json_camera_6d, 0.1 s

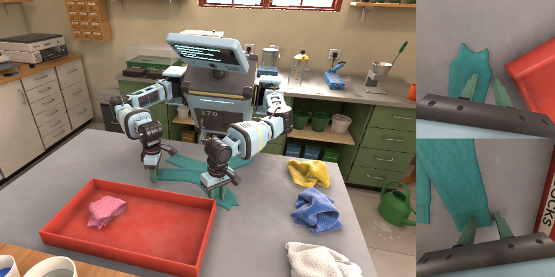R -215 154 1042, -2 87 49, -3 49 -87, 40. L 31 221 939, -1 87 50, -85 26 -46, 35. Base. Camera 1476, 2 -86 -50
{"right": {"position": [-0.215, 0.154, 1.042], "rotation": [0.999, 0.029, -0.016, -0.028, 0.491, -0.871], "gripper": 0.040}, "left": {"position": [0.031, 0.221, 0.939], "rotation": [0.529, 0.426, -0.734, -0.848, 0.257, -0.463], "gripper": 0.035}, "base": [0.000, 0.000, 0.000]}

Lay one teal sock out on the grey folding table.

{"right": {"position": [-0.215, 0.157, 1.043], "rotation": [0.999, 0.029, -0.015, -0.028, 0.493, -0.870], "gripper": 0.040}, "left": {"position": [0.031, 0.225, 0.941], "rotation": [0.529, 0.429, -0.732, -0.848, 0.257, -0.462], "gripper": 0.035}, "base": [0.000, 0.000, 0.000]}
